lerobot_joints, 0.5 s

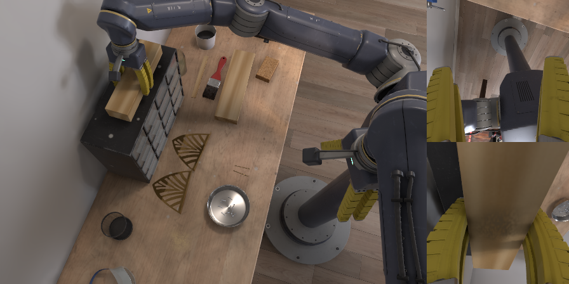R joints 103 22 -88 39 -121 119 -90, 796 -271 332, 7 16 -98, -93 37 0, 67. L joints 130 32 -73 111 -96 140 -141, 342 129 549, 0 0 -100, 0 -100 0, 110. Camera 604 279 1153, -4 -39 -92, -100 9 0
{"right_j1.pos": 102.5, "right_j2.pos": 22.4, "right_j3.pos": -88.0, "right_j4.pos": 39.3, "right_j5.pos": -120.7, "right_j6.pos": 119.4, "right_j7.pos": -90.1, "right_grip.pos": 61, "left_j1.pos": 129.9, "left_j2.pos": 32.2, "left_j3.pos": -72.9, "left_j4.pos": 110.9, "left_j5.pos": -95.7, "left_j6.pos": 139.7, "left_j7.pos": -141.1, "left_grip.pos": 100}

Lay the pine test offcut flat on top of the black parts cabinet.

{"right_j1.pos": 102.2, "right_j2.pos": 22.4, "right_j3.pos": -88.0, "right_j4.pos": 39.2, "right_j5.pos": -120.7, "right_j6.pos": 119.0, "right_j7.pos": -90.1, "right_grip.pos": 52, "left_j1.pos": 129.9, "left_j2.pos": 32.2, "left_j3.pos": -72.8, "left_j4.pos": 110.9, "left_j5.pos": -95.7, "left_j6.pos": 139.7, "left_j7.pos": -141.1, "left_grip.pos": 100}
